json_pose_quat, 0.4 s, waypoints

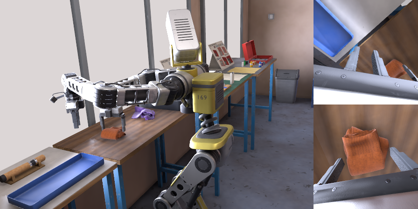R 410 157 45, 0 1 -100, -99 -17 0, 110. L 435 389 151, 0 1 -100, 53 -85 -1, 30. Base. Camera -530 1356 614, 46 -84 -29, -88 -47 -7
{"right": {"position": [0.410, 0.157, 0.045], "rotation": [0.003, -0.764, 0.645, 0.001], "gripper": 0.110}, "left": {"position": [0.435, 0.389, 0.151], "rotation": [0.003, -0.961, -0.277, 0.001], "gripper": 0.030}, "base": [0.000, 0.000, 0.000]}

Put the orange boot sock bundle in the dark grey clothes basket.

{"right": {"position": [0.410, 0.157, 0.011], "rotation": [0.004, -0.765, 0.645, 0.001]}, "left": {"position": [0.435, 0.389, 0.152]}}
